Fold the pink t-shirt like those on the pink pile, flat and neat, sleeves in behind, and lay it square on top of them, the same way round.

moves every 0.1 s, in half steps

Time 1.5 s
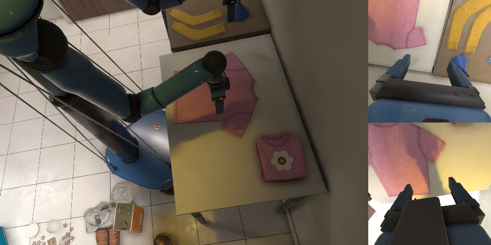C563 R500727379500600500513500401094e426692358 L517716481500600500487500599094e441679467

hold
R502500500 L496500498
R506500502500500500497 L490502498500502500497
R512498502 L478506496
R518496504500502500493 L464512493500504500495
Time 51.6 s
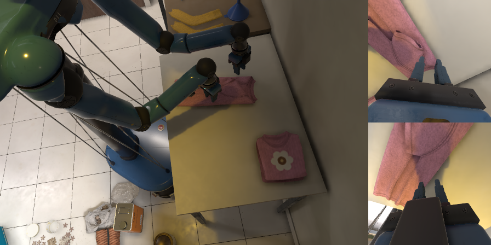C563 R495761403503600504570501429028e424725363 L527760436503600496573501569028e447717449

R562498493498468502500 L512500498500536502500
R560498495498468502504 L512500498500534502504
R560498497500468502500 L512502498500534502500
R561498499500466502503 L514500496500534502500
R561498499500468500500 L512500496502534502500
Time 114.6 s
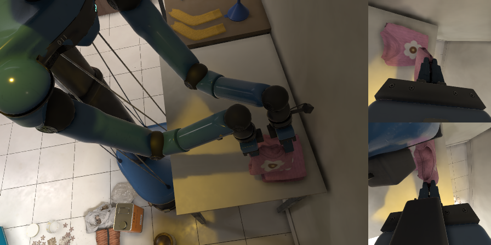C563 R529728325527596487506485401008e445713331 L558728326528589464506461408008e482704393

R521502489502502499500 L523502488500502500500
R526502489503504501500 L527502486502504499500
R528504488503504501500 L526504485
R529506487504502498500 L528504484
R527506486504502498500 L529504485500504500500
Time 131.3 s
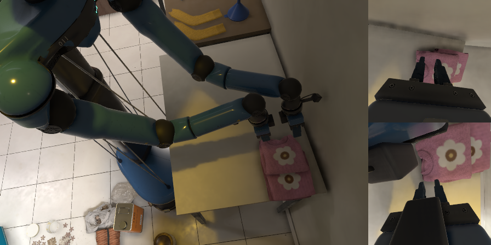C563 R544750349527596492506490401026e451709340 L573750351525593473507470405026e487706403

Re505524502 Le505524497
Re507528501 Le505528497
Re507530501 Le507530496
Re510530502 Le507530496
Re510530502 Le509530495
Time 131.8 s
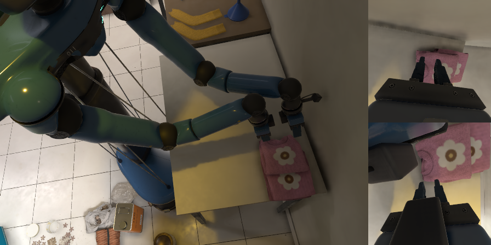C563 R544750349527596492506490401026e453717340 L573750351525593473507471405026e489714402

Re510530502 Le509530495
Re510530502 Le509530495
Re510528502 Le509528495
Re510524502 Le509524495
Re507520501 Le507518496
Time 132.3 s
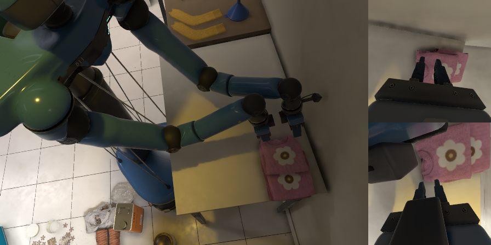C563 R544750349527596492507490401026e456725340 L573750351525593473507471405026e491722401

R500500500e507516501 Le505514497
Re504510500 L498502501
hold
hold
hold
hold
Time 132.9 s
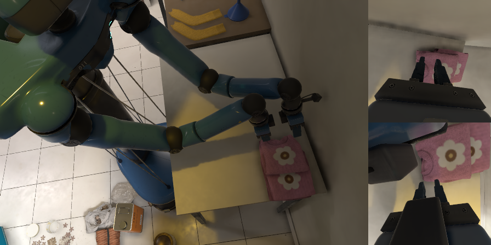C563 R544750349527596492506490401026e457727341 L573750351525593473507470405026e492724400

hold
R499500498
R498500496
R498500492500500500497 L499500498501500502497
R500500487500500500497 L497500499
R502500481 L497498499498502501500
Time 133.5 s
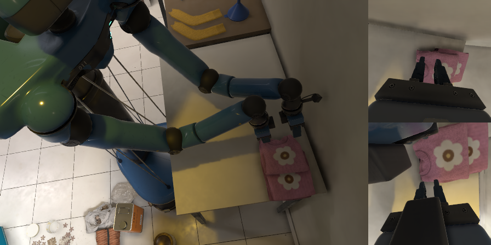C563 R544750347527596492506490401023e457727340 L573751351524593473507471405026e492724400

R502500474502500499500 L497500499499502503500
R502498470504500495495 L497500499499500503495
R503498462506500495500 L495500496499500503500
R503498458508502494497 L493500495500502504497
R505500453510502493500 L494498492498502505500
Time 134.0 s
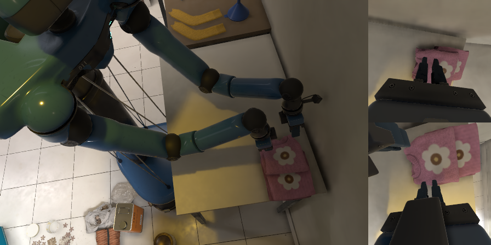C563 R545750336531595497505495400015e456729334 L571751350520594472506470405015e492724400

R506500450513502491496 L494498492498502505496
R506498450514502488500 L493500490
R506500450516504487500 L492502488498502505500
R508500449518504486500 L490500489498502505500
R510500450520504486496 L492498488498502505496
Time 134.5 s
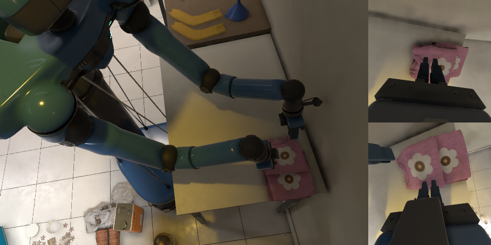C563 R547750324540591509503508400011e452732324 L570751347516594470506469405011e493722399

R513500451521504485500 L492500484
R517502449521502485495 L490502480500502504495
R521506449520502486500 L487502475498502505500
R527508448519504484500 L488500472498502505500
R533508450519504484500 L489502470
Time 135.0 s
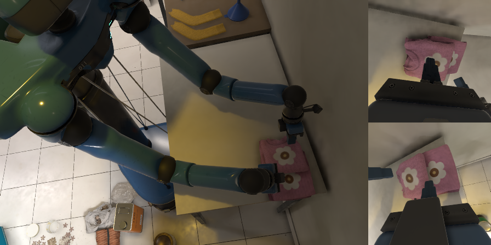C563 R554752308555580526503529404000e449733314 L567751340510595469506468405000e494720396

R535510451520504486500 L487502466497500504500
R536512452520504486500 L487502466498502505500
R534514456518504486500 L490502467498502505500
R531514460514504488500 L491504469498502505500
R527516461512502489500 L490504471498502505500
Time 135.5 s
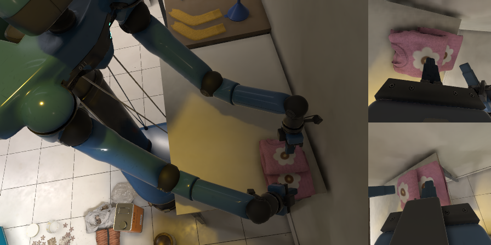C563 R563755297564568536504544410000e452728306 L564752332506594468506467406000e495716392

R526520462511502490500 L492504475
R525524465508502494500 L493506477499500503500
R522528469506502495500 L493508481498502505500
R519532472 L494510483498502505500
R513532482 L496510484498502505500
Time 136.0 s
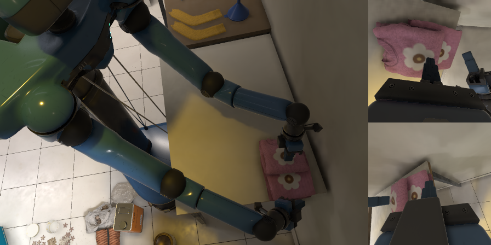C563 R570764287568561540506550414000e458720299 L562755325501594466506466406000e495713389

R510530493 L497510486
R506530499500500500500 L497510490499500503500
R504524503 L496510493499500503500
R502520504 L497508495499502503500
R501516502 L499506494
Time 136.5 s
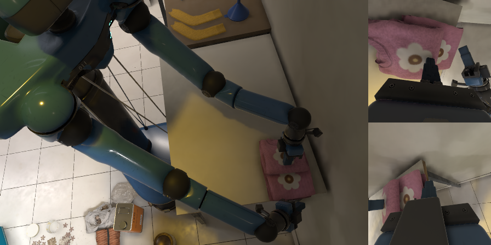C563 R571771287568561540506550414000e461714297 L561758323497594466506466406000e497711387

R500512500 L500504496
R500508500 L499502498
hold
hold
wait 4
L500502500
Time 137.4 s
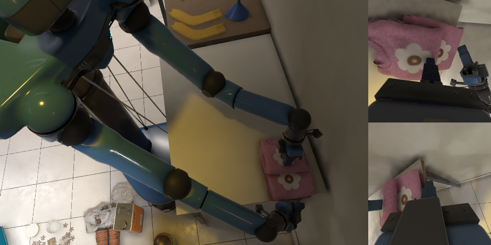C563 R571772287568561540506550414000e462713296 L561758322498594466506466406000e497710387

hold
L500504500
L500508500
L499510498
L499510498
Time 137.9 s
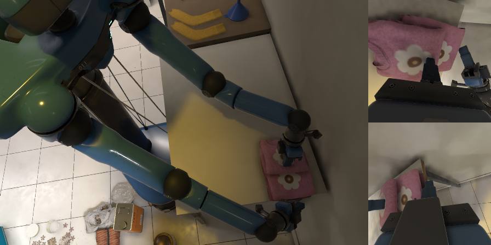C563 R571772287568561540506550414000e462713296 L561760322498594466506466406000e497710387

L501510497
L502512499
L500510500
L500508500
L499506498
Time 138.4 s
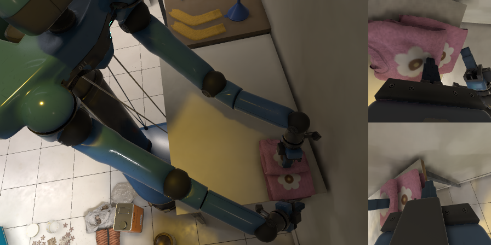C563 R571772287568561540506550414000e462713296 L561763321498594466506466406000e497710387

L499504498
hold
hold
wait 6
R499500503 L500502500
R500500504
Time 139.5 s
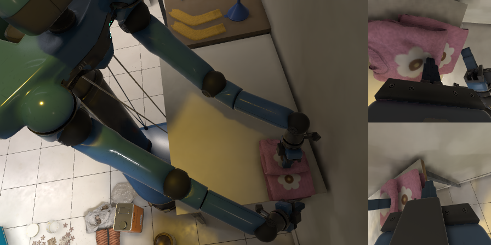C563 R571772287568561540506550414000e462713297 L561764321498594466506466406000e497710387

R499500507
R498498510 L500502500
R498500510
R498500510
R498500510
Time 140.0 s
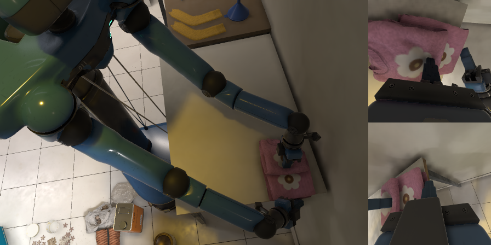C563 R571772289568561540506550414000e461716298 L561764321498594466506466406000e497710387

R498500510 L500502500
R499500512
R498500514
R498500514
R497500513
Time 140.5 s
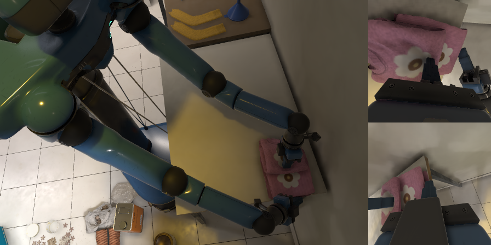C563 R571772292568561540506550414000e459719301 L561764321498594466506466406000e497710387

R497500513
R498500510
R499500507
R499500507
hold
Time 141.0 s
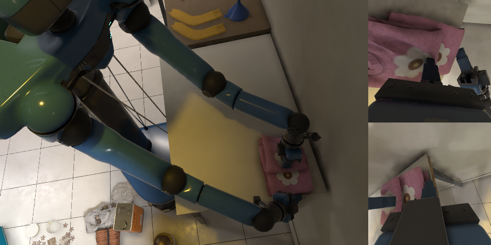C563 R570772294568561540506550414000e458721302 L561764321498594466506466406000e497710387

hold
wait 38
R499500503 L499500503
L500500504
R497500504 L499500507
R498500505 L498500510
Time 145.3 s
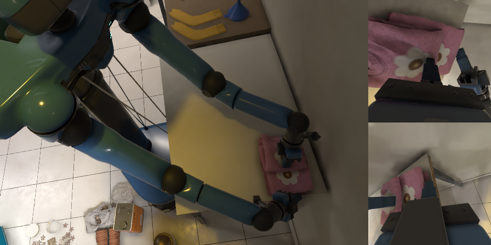C563 R570772295568561540506550414000e457722302 L561764322498594466506466406000e496711387

R498500505 L498500510
R498500505 L498500510
R500500504 L499500512
R500500504 L499500512
R500500504 L498500510
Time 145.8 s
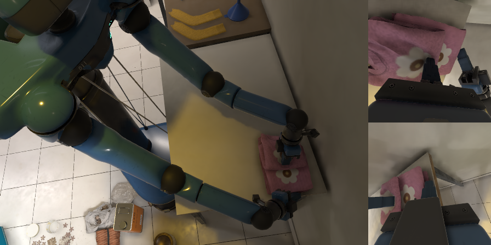C563 R570772296568561540506550414000e457723303 L561764325498594465506466406000e496713389

R498500505 L498500510
R498500505 L499500512
R498500505 L499500512
R498500505 L498500510
L497500508501500502500
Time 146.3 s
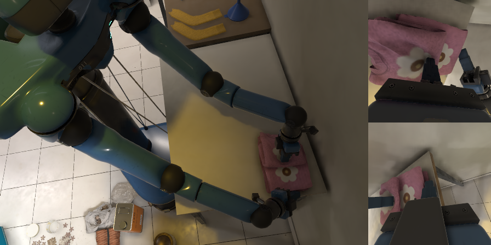C563 R569772297568561540506550414000e456724304 L561764328498594465506466406000e495716391

R499500503 L497500508
hold
R499500503 L500500504
hold
R501500502
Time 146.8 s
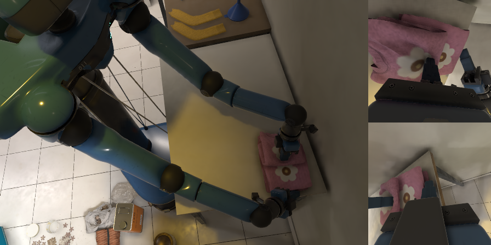C563 R569772297568561540506550414000e456724304 L560764329497594466506466406000e495716391

hold
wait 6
R500500500 L500498500
R501498497498500501500 L500496500
R500498496 L500494500
R498494492497500504500 L500492500501500497500
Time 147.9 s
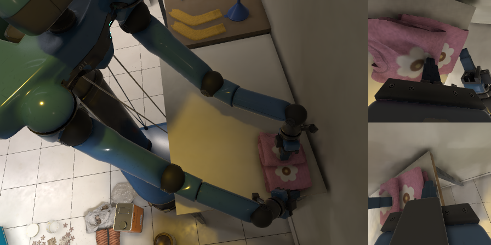C563 R569772297568562540505549413000e456724304 L561763329497594466506466406000e495716391

R497490490496498505500 L500488500
R495482489494498505500 L498486501504500498500
R491474491492498506500 L499484503503498496500
R486466494490498507500 L499482503503498496500
R480460497488498508500 L498480505504500495500
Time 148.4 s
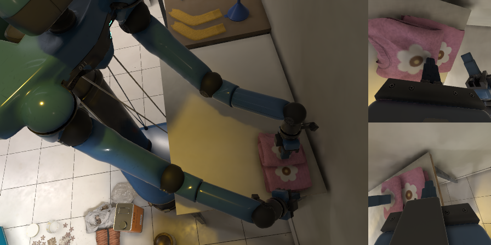C563 R566765294563569536504543410000e456724304 L561759330500595468506468405000e494717391

R471458501489498510500 L499480507504500495500
R463460507489496510510 L500484513504498495510
R455468514489496510508 L504484521504498495508
R452474520489498510511 L506484529504498495511
R450484525489498510500 L506486533504500495500
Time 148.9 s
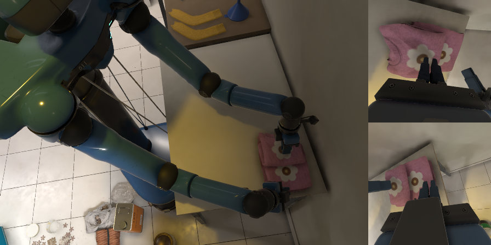C563 R555756297556578529503533406006e451730308 L561754335505596472506472404006e493718392

R450494530489496510510 L508492534504500495508
R451500536489496510500 L509496531504498495500
R450500543489496510506 L509500531504498495506
R451500550489496510500 L511500530506500495500
R452500551489498510506 L512502532507500496506
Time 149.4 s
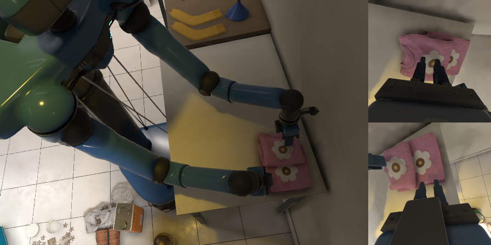C563 R541756309547585522503523403029e443737315 L564754344510597477506477403029e492721395

R456500554489496510500 L512502532504498495500
R464500557489496510505 L514504531504498495505
R472500555489498510500 L513504529504498495500
R476502555489498510506 L513502529504498495506
R481506555489496510500 L510504529504500495500
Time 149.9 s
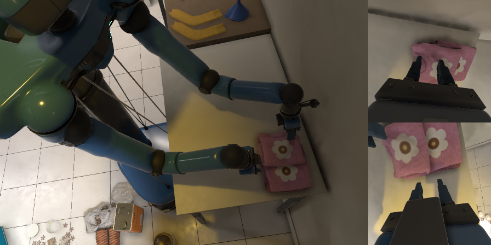C563 R532756324539591513504513401040e439741323 L568755353514597482506481402040e492723398

R481508555489496510506 L509506527504500495506
R483510554491498509500 L507510523504498495500
R486512552491498509500 L506512521504498495500
R489512548491498509500 L506514520504500495500
R491512545492498506500 L505514518503500496500
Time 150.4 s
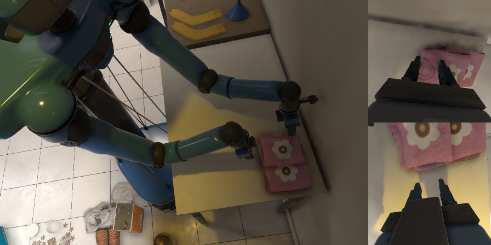C563 R528759337531595506505505400046e439741331 L569758358518597485506484401046e491725401

R494510537494498505500 L503514514503498496500
R497508529496498505500 L503510510
R498506519497498504500 L501506506502500499500
R499504512 L500504504
R499500507498500501500
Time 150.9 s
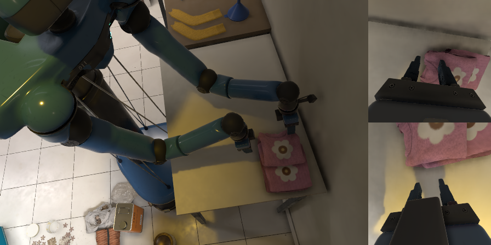C563 R527761345528596502507501400046e440740334 L570761361520597487507486401046e490727402

L500502500
hold
hold
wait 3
L497498499
hold
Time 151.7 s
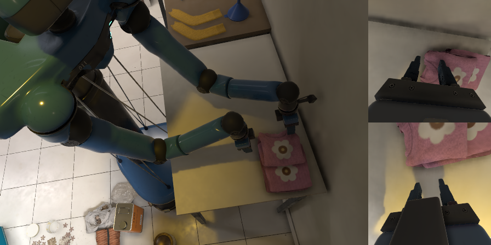C563 R527761345528596502507500400046e440740335 L570761361520597487507486401046e490727402

hold
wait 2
L500502500
L500506500
L501510502
L503516501
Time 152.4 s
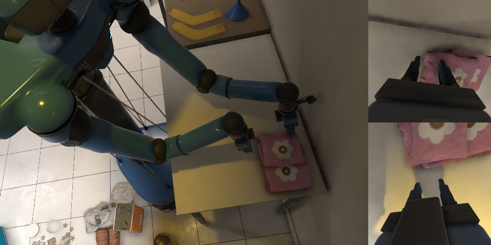C563 R527761345528596502507500400046e440740335 L570763361519597487507486401046e490727402

L502520499
L501520497
L499520498
L502520499498500501500
L502522499
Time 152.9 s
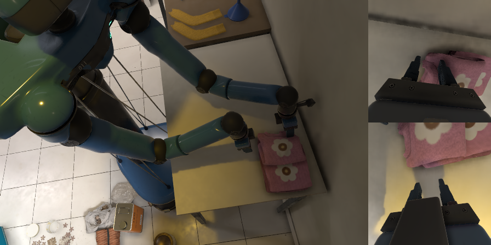C563 R527761345528596502507500400046e440740335 L571768361519597486507485401046e489728403

L501524497
L500524496
L502522495
L500520496
L501514497500500500500
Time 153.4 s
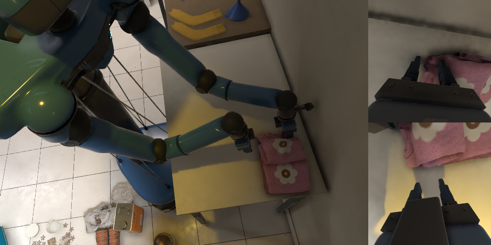C563 R527761345528596502507500400046e440740335 L571774360519597486507485401046e489728403

L499512498
L499508498
hold
hold
L500504500501500502500
hold
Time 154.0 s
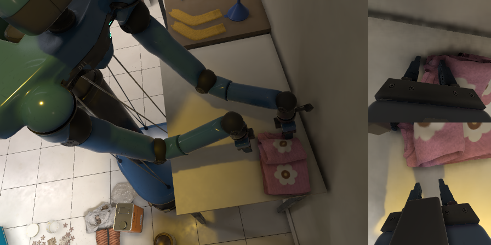C563 R527761345528596502507500400046e440740335 L571775359518597486507485401046e489728403

hold
L501502502500500500500
hold
L500504500
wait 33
L499502498500500500495
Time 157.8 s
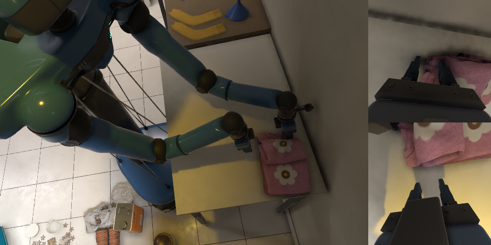C563 R527761345528596502507500400046e440740335 L571775359518597486507484401046e489728403

L500502496497500499491
L502502495496500500500
L502502495496500500486
L501502493496500500500
L500502496496500500494
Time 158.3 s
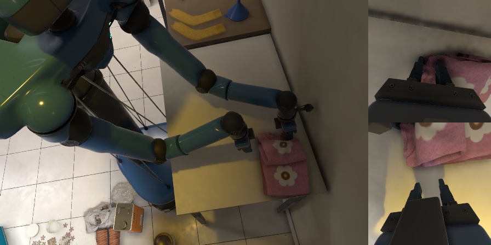C563 R527761345528596502507500400046e440740335 L571775358518597482507480402032e489728403

L500502496493500499500
L498502496493500499495
L500502496491500500500
L500502496490500498496
L500502496488500499500
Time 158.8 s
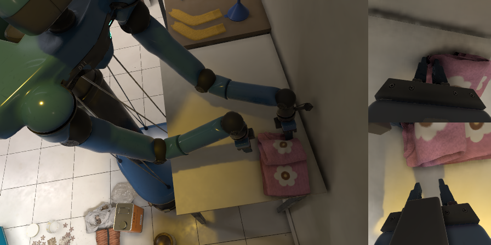C563 R527761345528596502507500400046e440740335 L571775356519595474506472404018e488730405

L501502497487500500494
L501502497488500499500
L500502496493500499500
L498502496496500500500
hold
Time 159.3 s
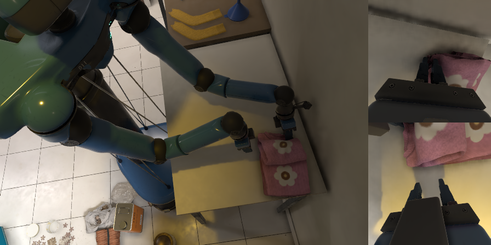C563 R527761345528596502507500400046e440740335 L571775356520592466506464407013e487731407

R500500500 L500502500
L500502500500500500496
hold
hold
hold
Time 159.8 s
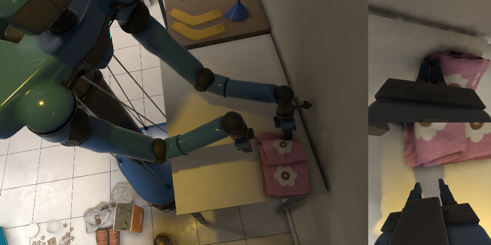C563 R527761345528596502507500400046e440740335 L571775355520592465506464407009e487731407

L500504500500500500497
hold
hold
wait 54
R501500502
R502500504 L501504502498500501500
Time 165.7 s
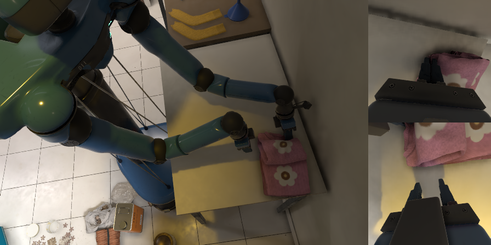C563 R527761345528596502507500400046e440740335 L571775355520591465506463407007e487731407

R506500508498500501500 L501502502494500501500
R510500515496500502504 L499502503491498500500
R513500520495500503500 L499502503488498499500
R515500524495500503507 L501500502486500498500
R516500523495500503500 L501500502486500498500
